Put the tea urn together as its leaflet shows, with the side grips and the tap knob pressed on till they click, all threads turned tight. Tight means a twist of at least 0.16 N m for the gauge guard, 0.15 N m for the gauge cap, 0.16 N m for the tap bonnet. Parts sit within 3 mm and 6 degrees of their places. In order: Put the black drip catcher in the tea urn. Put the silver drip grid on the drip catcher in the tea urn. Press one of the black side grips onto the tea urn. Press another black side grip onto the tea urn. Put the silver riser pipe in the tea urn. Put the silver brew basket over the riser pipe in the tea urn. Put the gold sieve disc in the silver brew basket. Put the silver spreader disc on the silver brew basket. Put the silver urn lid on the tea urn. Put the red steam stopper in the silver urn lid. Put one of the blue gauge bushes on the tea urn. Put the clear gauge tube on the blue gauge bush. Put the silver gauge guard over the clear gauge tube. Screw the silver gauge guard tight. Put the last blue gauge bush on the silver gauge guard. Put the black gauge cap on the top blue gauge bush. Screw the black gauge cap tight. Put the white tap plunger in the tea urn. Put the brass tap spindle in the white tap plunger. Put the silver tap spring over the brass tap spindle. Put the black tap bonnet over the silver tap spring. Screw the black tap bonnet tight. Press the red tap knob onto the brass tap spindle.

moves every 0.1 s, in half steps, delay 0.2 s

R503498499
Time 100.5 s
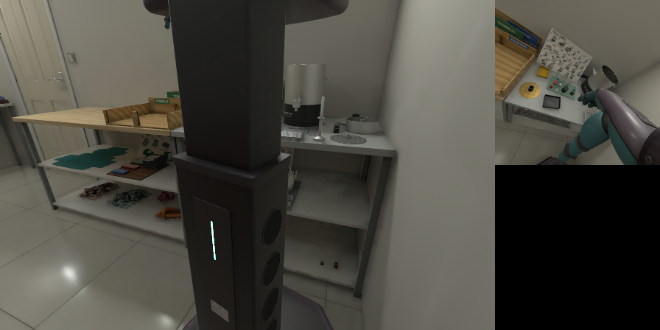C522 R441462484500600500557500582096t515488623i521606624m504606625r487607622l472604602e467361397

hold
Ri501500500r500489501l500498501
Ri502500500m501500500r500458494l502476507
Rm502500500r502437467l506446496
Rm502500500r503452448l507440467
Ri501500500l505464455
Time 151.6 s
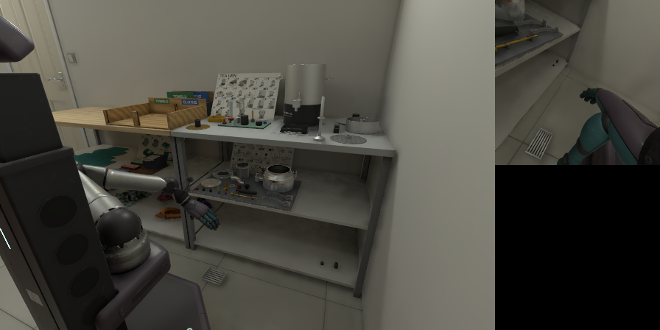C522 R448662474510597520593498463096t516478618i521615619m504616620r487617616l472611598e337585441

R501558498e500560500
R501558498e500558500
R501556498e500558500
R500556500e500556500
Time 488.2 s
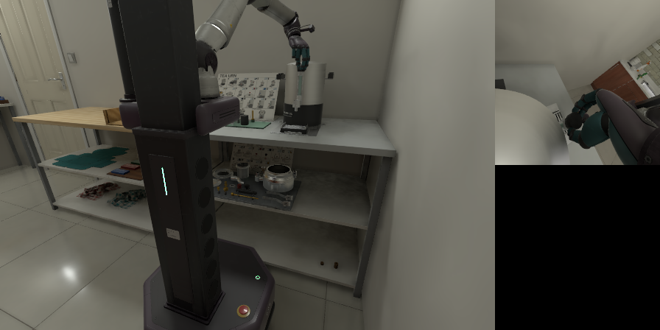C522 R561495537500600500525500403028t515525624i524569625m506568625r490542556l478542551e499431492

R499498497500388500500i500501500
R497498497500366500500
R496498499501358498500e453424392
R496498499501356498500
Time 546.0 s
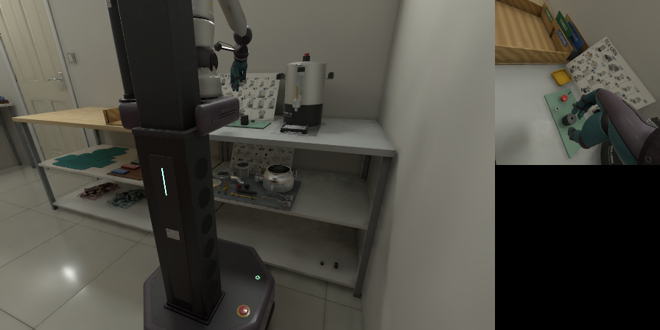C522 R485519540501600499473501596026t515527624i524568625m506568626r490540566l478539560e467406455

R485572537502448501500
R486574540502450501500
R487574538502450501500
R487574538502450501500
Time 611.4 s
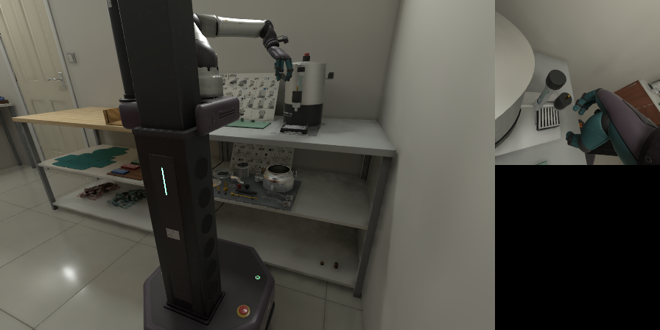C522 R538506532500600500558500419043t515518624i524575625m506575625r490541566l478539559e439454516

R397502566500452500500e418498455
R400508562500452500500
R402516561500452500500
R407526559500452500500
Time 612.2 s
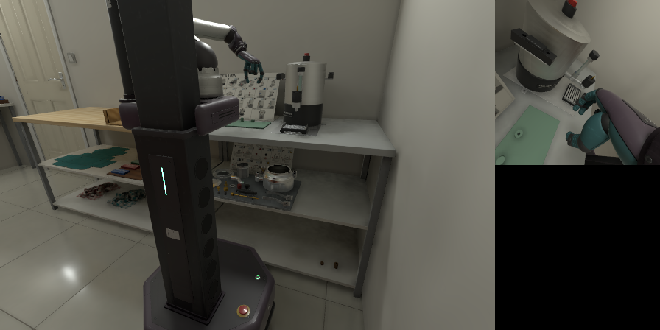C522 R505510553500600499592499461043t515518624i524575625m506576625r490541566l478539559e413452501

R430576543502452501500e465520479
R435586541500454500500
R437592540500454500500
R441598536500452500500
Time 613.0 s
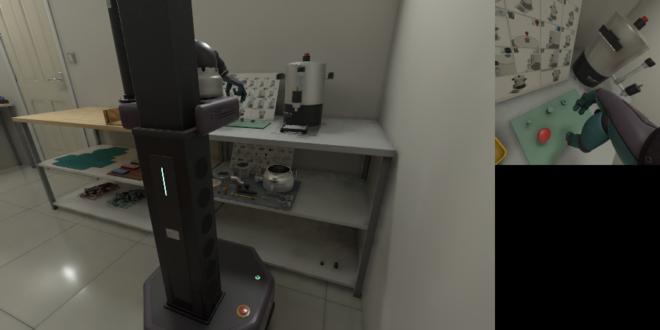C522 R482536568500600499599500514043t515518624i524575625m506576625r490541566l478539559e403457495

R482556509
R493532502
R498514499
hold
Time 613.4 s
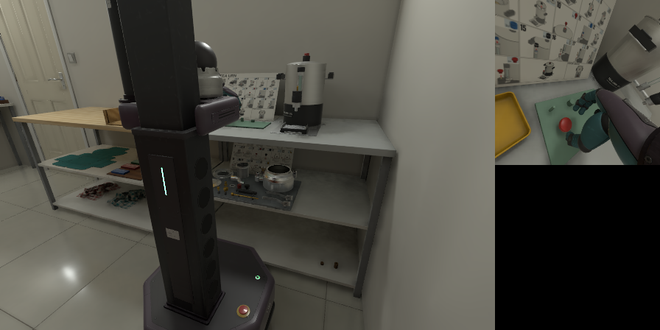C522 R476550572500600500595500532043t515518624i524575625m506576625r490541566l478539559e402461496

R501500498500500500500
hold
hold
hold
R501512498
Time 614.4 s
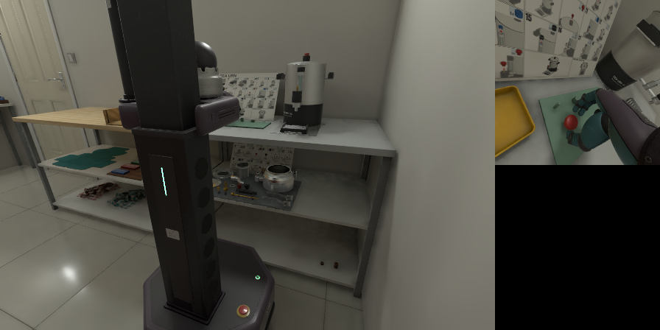C522 R475555572500600500595500532036t515521624i524572625m506572625r490541566l478539559e402464497

Rt500503500i500495500m500495500
Rt500503500i500495500m500495500
Rt500499500i500499500m500499500
Rt500507499i499497499m500497499r500500499
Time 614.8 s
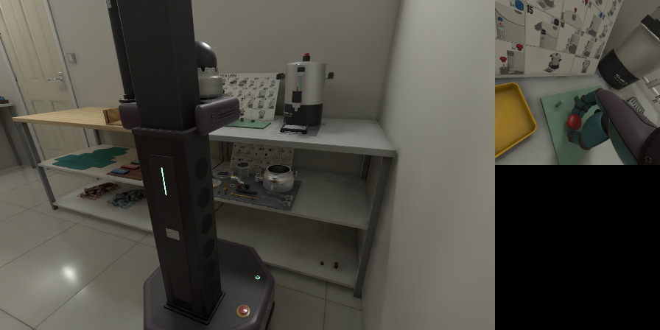C522 R475558572500600500595500532028t515524624i524566625m506567625r490541566l478539559e402465498

Rt501516496i499494498m500494497r500500497l501501498
Rt502521494i499491497m500491496
Rr500500497l501501497
Rt501520495i498489497m499489496r500500497
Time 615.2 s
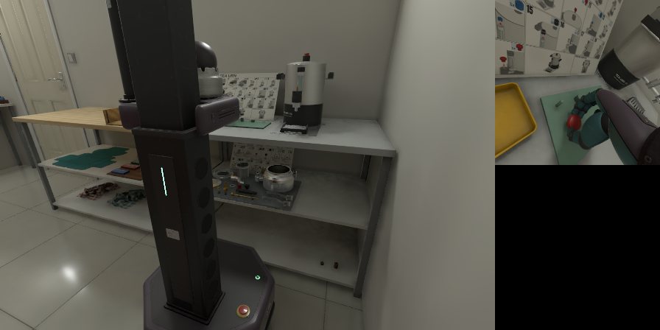C522 R475558572500600500595500532025t515525624i524565625m506565625r490541565l479539559e402465498

Rr500500497l500500498
Rr500500497l500500498
R501488496m500490496r500500497l500500498e497500497
R501470496e496490492
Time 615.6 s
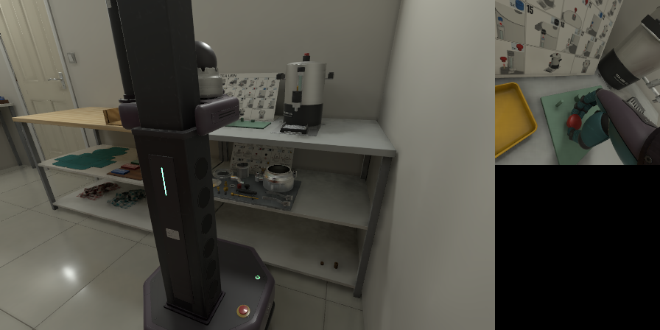C522 R475558572500600500595500532023t516526624i523564625m506565625r490541561l479540555e402465498

R513452481t501520494r500501497l500501498e499472485
R532438456500502500500
R553434432500504500500
R568434414500506500500r499501499l500501499
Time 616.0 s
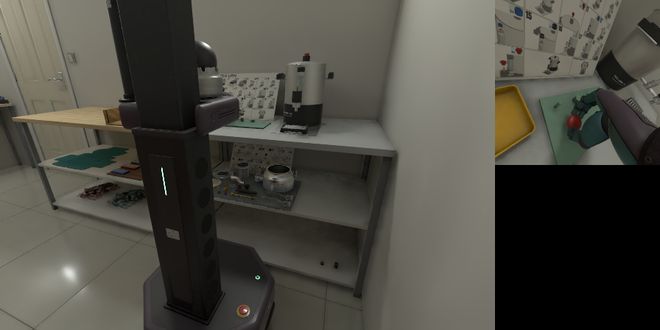C522 R475554572500600500595500532023t515526624i523564625m506564625r490541558l479540553e402463497

R576436404500506500500
R578438398500506500500
R578438398500506500500
R582438399500506500500
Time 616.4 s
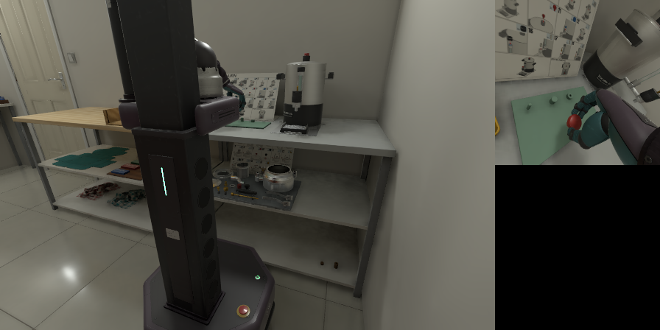C522 R485544560500600500595500530023t515526624i523564625m506565625r490542556l478542551e405451492

R585436403500508500500
R591436409
R597436417498508499500
R604436426
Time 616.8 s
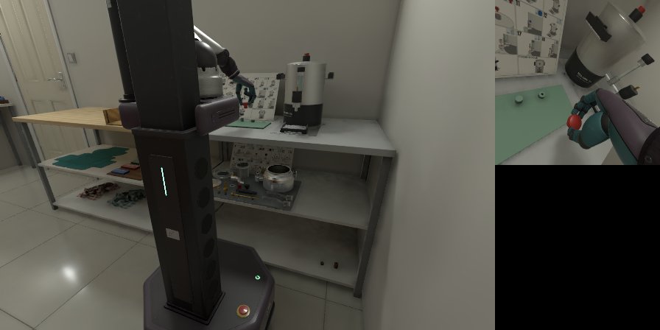C522 R498533544500600501596500527023t515526624i523564625m506565625r490542556l478542551e412438487

R609434436498506499500e568450492
R613432444500506500500e573454496
R618432454500508500500
R619434461500508500500
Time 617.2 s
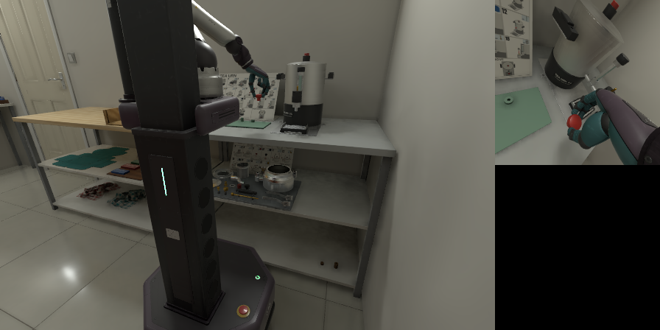C522 R515523532500600500597500523023t515526624i523564625m506565625r490542556l478542551e422427484

R622434466500508500500
R623434469500506500500
R621438470500506500500
R614446470501506498500
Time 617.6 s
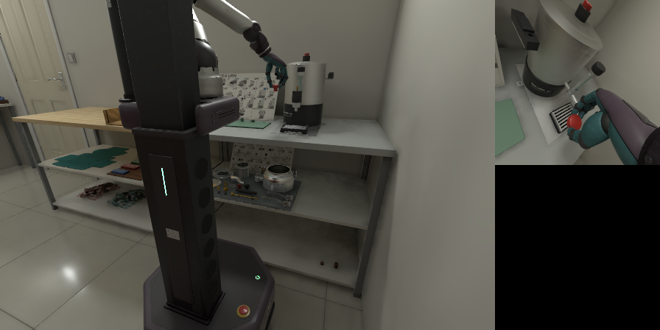C522 R534512526499600500598501519023t515526624i523564625m506565625r490542556l478542551e435421485

R591468477
R557498484
R526514492
R508516496
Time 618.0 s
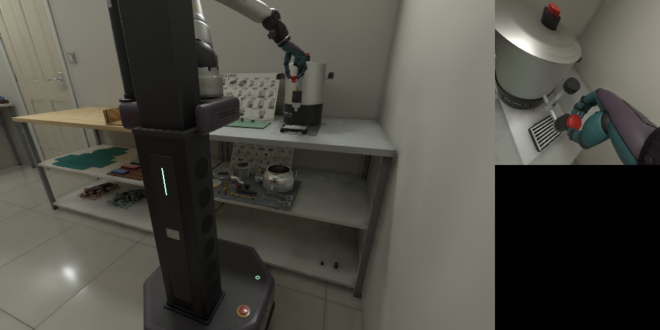C522 R552503521499600500599501516023t515526624i523564625m506565625r490542556l478542551e449419486

hold
hold
hold
hold
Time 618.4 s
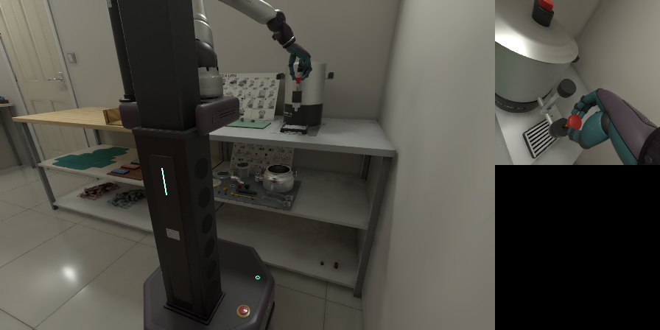C522 R556505521500600500599500516023t515526624i523564625m506565625r490542556l478542551e452419488

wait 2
R499506497499500502500
R498512499
R498516499
R499514497499502502500
R499510497
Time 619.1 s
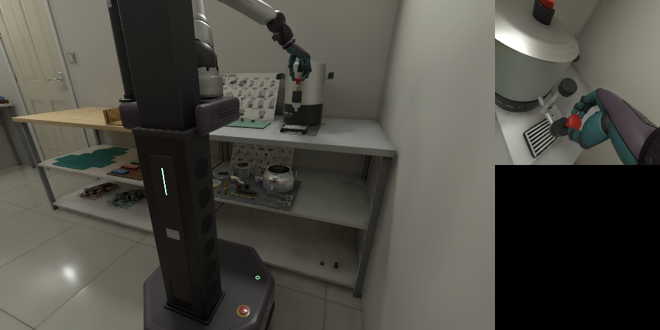C522 R556506521499600500599501516023t515526624i523564625m506565625r490542556l478542551e452419488

hold
R501502498500500500500
hold
hold
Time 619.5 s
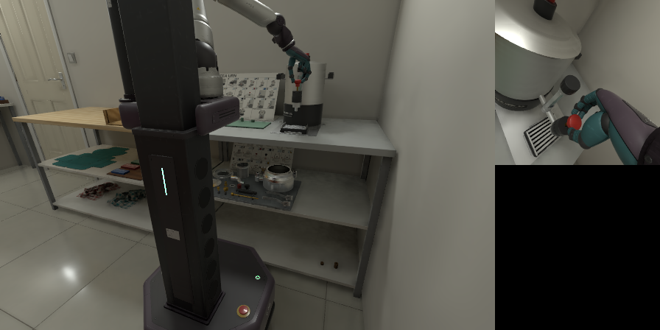C522 R555509521499600499599502515023t515526624i523564625m506565625r490542556l478542551e453420489

R501502498
R501506498
Rt500520494i499490497r500501499
hold
hold
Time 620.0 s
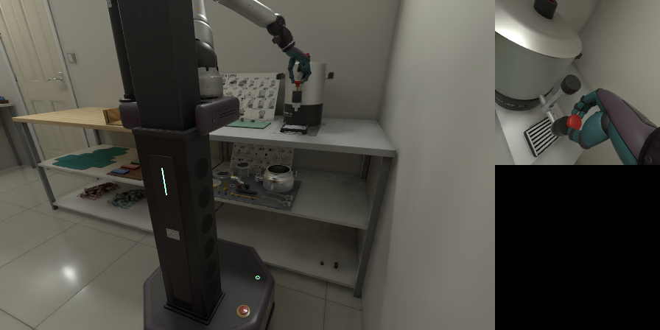C522 R555509521499600499599501515023t515526624i523564625m506565625r490542556l478542551e453420489

hold
hold
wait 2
R501504498t503530489i498485495m500485494r500500501
R501510498t504537484i497481493m500482492
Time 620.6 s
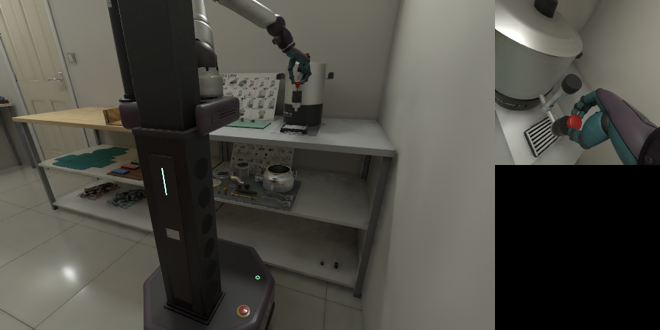C522 R555510521499600499599501515023t515526624i524564625m506565625r490543556l478542551e453420490

R501514498t504539483i497480492m499480491
R499516497r500501499
R499518497i496480492
R499522496
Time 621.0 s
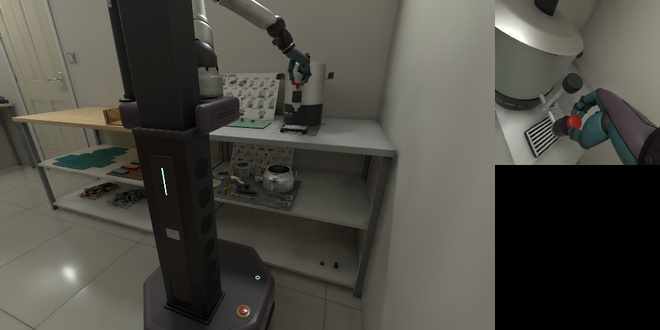C522 R555511521499600499599501515022t514527624i525563625m505565625r490543556l478542551e453420490

R499522496
hold
hold
hold
hold
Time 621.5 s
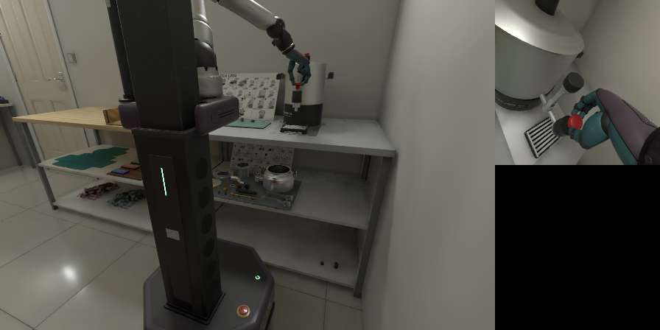C522 R555511521499600500599501515022t514527624i523563625m504565625r490543556l478542551e454420490

R499512496
R499506496
R499500496
R501494496
R501492498
R501490498
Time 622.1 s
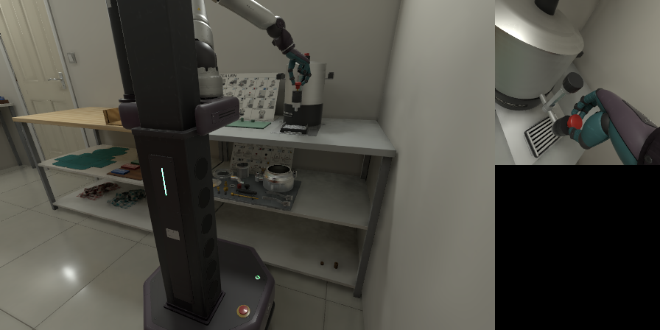C522 R555511521499600499599501515022t514527624i523563625m504565625r490543556l478542551e454420490

R501490498
hold
hold
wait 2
Rt503520494i499489497m501489496
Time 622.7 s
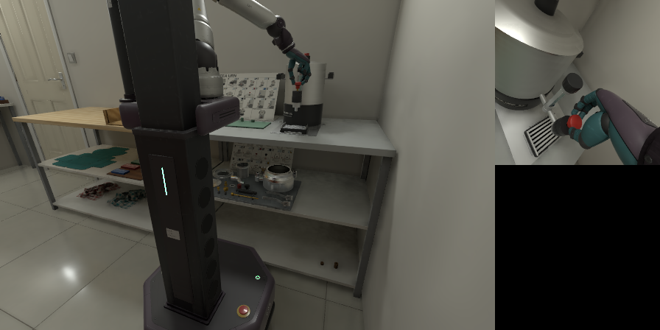C522 R555510521498600499599502515022t514527624i523563625m504565626r490543556l478542551e453420490

Rt500499500i500500501m500499500
Rt500498500i500502500m500502500
Rt500497499i499504499m499504499
Rt500492499i500511499m500510499r500499502l500499501
Rt501492500m501509499r500496504l500500503
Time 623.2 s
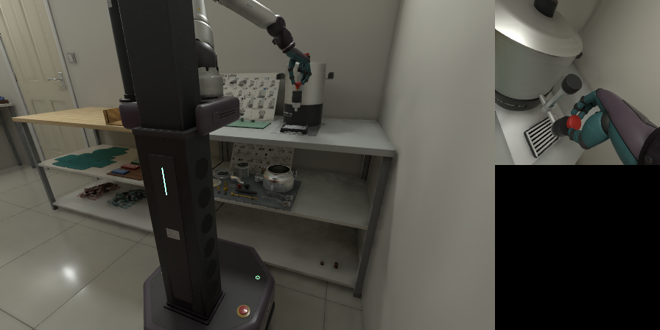C522 R556510521499600499599501515025t514525624i524565626m504566626r490543556l478542551e453420489

Rt501495501m502506500r500499505l500499503
Rr500499503l501498505
R499494496m501500500r500501504l501498504
R499482496l500500503
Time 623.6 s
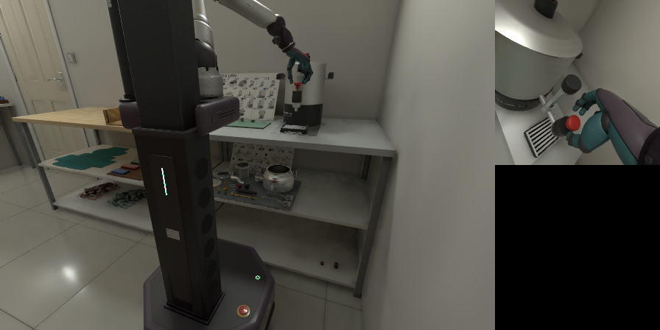C522 R555509521499600499599501515043t515517624i524575625m505576625r490541560l478541554e453420489

R498466489m501500500r500500503l500500502
R492452474l500500502
R484448456r500500502e473478455
R477452443r500499501e470476447
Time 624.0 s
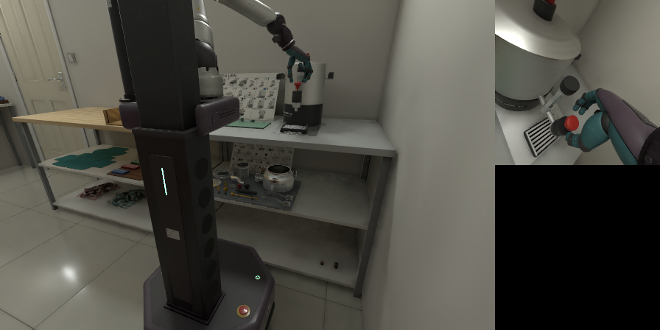C522 R555507521499600499599501515044t515517624i524575625m506576625r490541564l478540558e452419488

R477462443r500499501
R483474452
R488484466
hold
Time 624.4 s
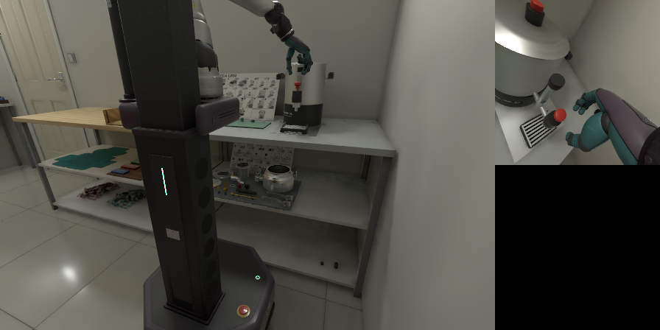C522 R552499513499600499599501515044t515517624i524575625m506576625r490540566l478539559e448415480

hold
hold
hold
hold
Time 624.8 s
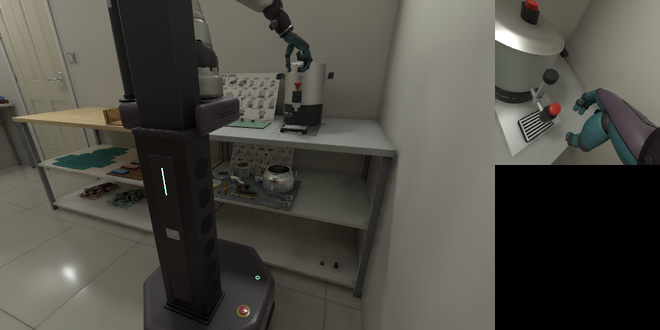C522 R551497509499600499599501515044t515517624i524575625m506576625r490540566l478539559e446414476

hold
hold
hold
hold
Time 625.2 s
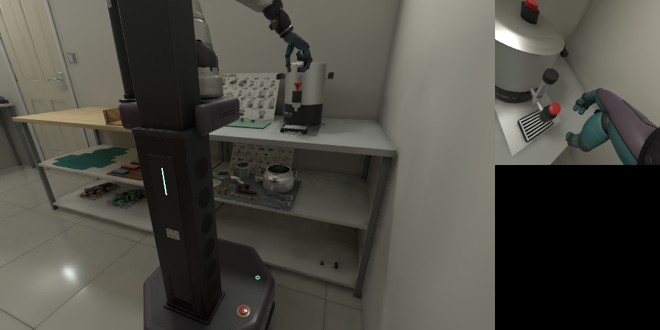C522 R551497509499600499599501515044t515517624i524575625m506576625r490540566l478539559e446414476

hold
hold
hold
hold
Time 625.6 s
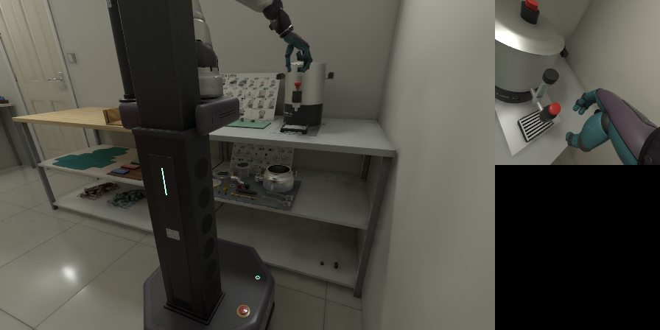C522 R551497509499600499599501515044t515517624i524575625m506576625r490540566l478539559e446414477

done
